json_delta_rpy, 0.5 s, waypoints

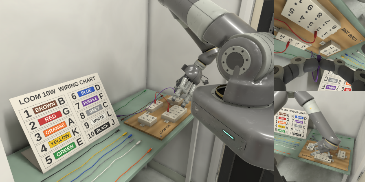R -7 -469 157, 55 -16 -82, 28 96 0, 1, tips 0 -14 158, 30 94 176, 0 10 161, -30 95 176. Base. Camera 464 377 562, -27 -88 -38, -96 29 1

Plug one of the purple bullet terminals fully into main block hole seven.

{"arm": {"position": {"x": 1.2, "y": 12.5, "z": -59.7}, "rotation": {"roll": -4.9, "pitch": -12.3, "yaw": -9.7}, "grip": 0.00, "thumb": {"thumb_x": 0.0, "thumb_y": 10.7, "thumb_z": -6.4}, "index": {"index_x": 0.0, "index_y": 0.8, "index_z": -0.1}, "middle": {"middle_x": 0.0, "middle_y": -18.0, "middle_z": -12.0}, "ring": {"ring_x": 0.0, "ring_y": 0.8, "ring_z": -0.1}}}
